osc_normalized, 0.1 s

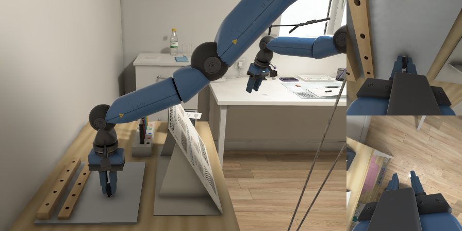R 657 81 980, 30 9 -95, 43 -90 5, 34. L 150 721 836, 0 0 -100, -13 -99 0, 15. Base. Camera -605 642 1345, 93 -14 -35, -14 -99 1

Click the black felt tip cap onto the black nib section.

[0.000, 0.000, 0.000, 0.000, 0.000, 0.000, 0.27, 0.001, 0.001, 0.060, 0.000, 0.000, 0.000, 1.00, 0.000, 0.000, 0.000]
